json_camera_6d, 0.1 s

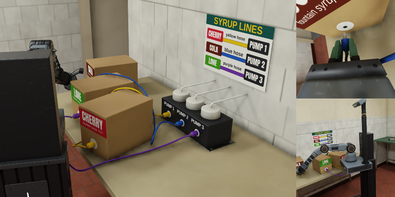R -388 -66 1922, 60 36 72, 40 65 -65, 20. Base. Camera 751, 0 -92 -39
{"arm": {"position": [-0.388, -0.066, 1.922], "rotation": [0.697, -0.675, -0.243, 0.398, 0.646, -0.652], "gripper": 0.020}, "base": [0.000, 0.000, 0.000]}

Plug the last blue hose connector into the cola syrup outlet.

{"arm": {"position": [-0.387, -0.065, 1.924], "rotation": [0.698, -0.673, -0.246, 0.396, 0.648, -0.650], "gripper": 0.000}, "base": [0.000, 0.000, 0.000]}
